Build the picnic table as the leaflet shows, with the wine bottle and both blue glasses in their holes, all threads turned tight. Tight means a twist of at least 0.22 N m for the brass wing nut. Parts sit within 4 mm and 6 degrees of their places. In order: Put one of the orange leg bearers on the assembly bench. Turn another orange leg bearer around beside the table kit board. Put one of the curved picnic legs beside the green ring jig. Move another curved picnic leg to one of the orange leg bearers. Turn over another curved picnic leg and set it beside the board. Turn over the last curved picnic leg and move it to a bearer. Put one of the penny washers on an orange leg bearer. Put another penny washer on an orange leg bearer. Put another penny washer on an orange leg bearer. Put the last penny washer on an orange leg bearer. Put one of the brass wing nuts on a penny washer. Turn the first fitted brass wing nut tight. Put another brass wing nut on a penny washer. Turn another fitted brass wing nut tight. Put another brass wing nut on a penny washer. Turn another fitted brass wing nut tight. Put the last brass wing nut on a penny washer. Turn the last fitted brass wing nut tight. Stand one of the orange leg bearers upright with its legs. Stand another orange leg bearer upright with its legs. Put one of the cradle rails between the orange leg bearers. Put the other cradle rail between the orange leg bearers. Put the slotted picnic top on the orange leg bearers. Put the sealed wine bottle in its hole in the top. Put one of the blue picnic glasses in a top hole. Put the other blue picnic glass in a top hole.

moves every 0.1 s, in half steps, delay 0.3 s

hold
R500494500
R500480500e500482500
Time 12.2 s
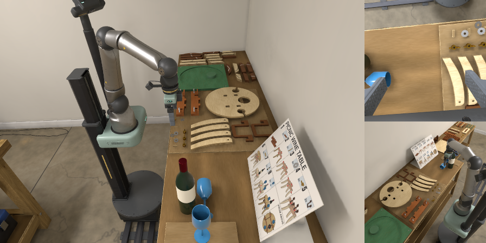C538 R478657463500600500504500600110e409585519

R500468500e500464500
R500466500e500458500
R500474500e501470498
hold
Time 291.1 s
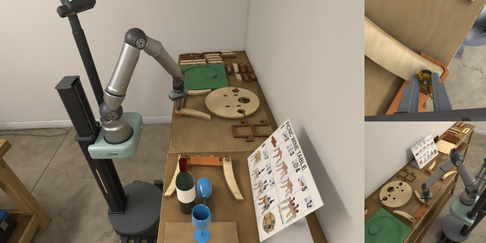C538 R476717562490600501408492461016e440589522

R500500500490610501500
R500500500490608501500
R500500500492608502500
R500500500492610502500
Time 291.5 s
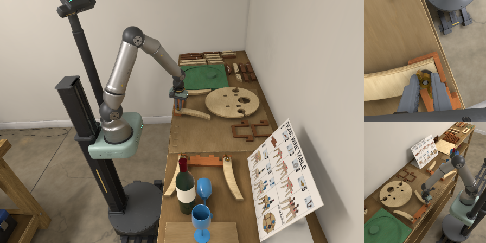C538 R476717562490600501410491544016e436589527

R500500500489610502500
R500500500489610502500
R500500500490608501500e481504530
R500500500490610501500
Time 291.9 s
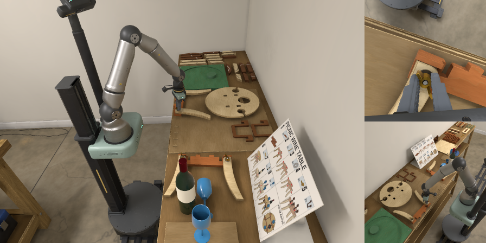C538 R476717562491600502463495593016e432589532

R500500500491610503500
R500500500491610503500
R500500500490608501500
R500500500490610501500
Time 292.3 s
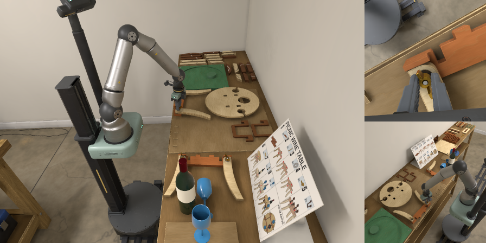C538 R476717562491600501544503590016e428590538

R500500500489610502500
R500500500489610502500e476514537
R500500500489610502500
R500500500489602502500
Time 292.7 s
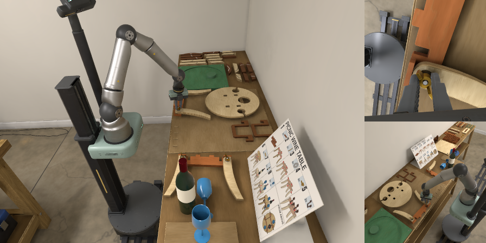C538 R476717562490600502598509516016e424591544

R502500501493562500500
R500500500497522501500
R500500500
hold
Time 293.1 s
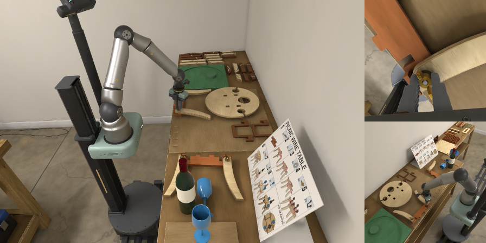C538 R476717562490600502578509438016e419594552

R500500500500498500537
hold
hold
hold
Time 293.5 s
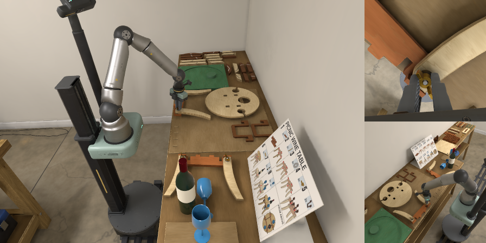C538 R477717562490600502572508431016e419594553

hold
hold
R500500500500492500500
R500500500506454499500
R500500500508412498500
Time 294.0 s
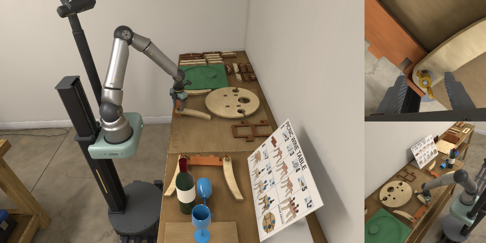C538 R477717562490600502572508431053e419594552

R501500498510394499500
R500500500510390499500
R500500500511390498500
R500500500511390498500
